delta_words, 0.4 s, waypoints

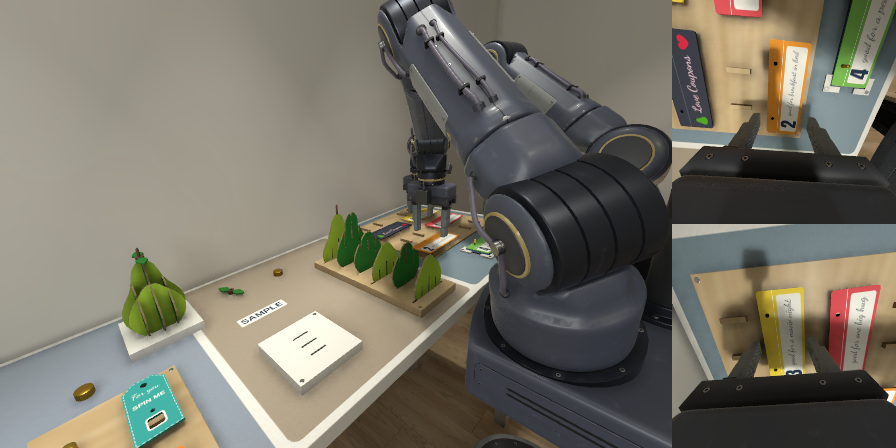R 267 320 1004, 0 100 0, 67 0 -74, 67. L 224 287 741, 0 100 0, 67 0 -74, 67. Base. Camera 343, -3 32 95, 100 8 0

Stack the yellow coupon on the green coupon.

R down 6 tipaway 0 L left 1 up 1 tipaway 0 B500500500
